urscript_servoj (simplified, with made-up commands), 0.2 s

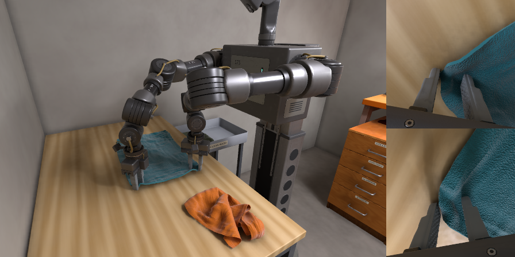R joints 89 -11 -123 49 -64 20 19, 606 -13 815, 0 0 -100, -70 -72 0, 30. L joints 90 -6 -114 110 -67 -8 70, 363 -9 815, 0 0 -100, 71 -70 0, 30. Torso joints 718. Base. Camera 744 666 1320, -44 -81 -39, -88 48 0
right: servoj([1.5553, -0.1932, -2.1442, 0.8479, -1.1173, 0.3569, 0.3283])
right: rq_move(185)
left: servoj([1.5765, -0.1101, -1.9861, 1.9124, -1.1735, -0.1324, 1.2179])
left: rq_move(185)
set_torso([0.718])
set_base([0.000, 0.000, 0.0000])

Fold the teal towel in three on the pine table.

right: servoj([1.5537, -0.1759, -2.1344, 0.8763, -1.1110, 0.3359, 0.3361])
right: rq_move(193)
left: servoj([1.5735, -0.1146, -1.9875, 1.8931, -1.1718, -0.1243, 1.2043])
left: rq_move(193)
set_base([0.000, 0.000, -0.0001])
